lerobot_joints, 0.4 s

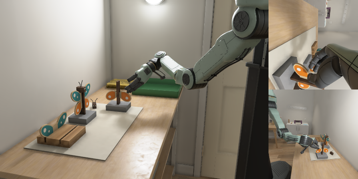R joints 97 44 59 64 -107 -148, 214 -655 130, 63 -49 -61, 62 78 1, 13, tips 20 41 147, 30 74 149, 8 74 149, -13 51 71. Torso joints 590. Base. Camera 858 577 521, -46 -84 -27, -88 48 0
{"j1.pos": 96.7, "j2.pos": 44.3, "j3.pos": 59.5, "j4.pos": 63.8, "j5.pos": -107.1, "j6.pos": -147.8, "grip.pos": 12, "thumb_x.pos": 20.0, "thumb_y.pos": 41.4, "thumb_z.pos": 147.5, "index_x.pos": 30.2, "index_y.pos": 74.0, "index_z.pos": 149.4, "middle_x.pos": 8.5, "middle_y.pos": 73.7, "middle_z.pos": 149.3, "ring_x.pos": -13.4, "ring_y.pos": 50.7, "ring_z.pos": 71.2, "t1.pos": 589.6, "forward.pos": 0.0, "left.pos": 0.0, "turn_left.pos": 0.0}

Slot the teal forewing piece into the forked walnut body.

{"j1.pos": 97.0, "j2.pos": 44.2, "j3.pos": 60.3, "j4.pos": 64.3, "j5.pos": -107.7, "j6.pos": -147.1, "grip.pos": 15, "thumb_x.pos": 19.3, "thumb_y.pos": 38.3, "thumb_z.pos": 148.2, "index_x.pos": 30.2, "index_y.pos": 74.1, "index_z.pos": 149.4, "middle_x.pos": 8.5, "middle_y.pos": 75.0, "middle_z.pos": 149.3, "ring_x.pos": -13.4, "ring_y.pos": 48.8, "ring_z.pos": 78.2, "t1.pos": 589.6, "forward.pos": 0.2, "left.pos": 0.0, "turn_left.pos": 0.0}
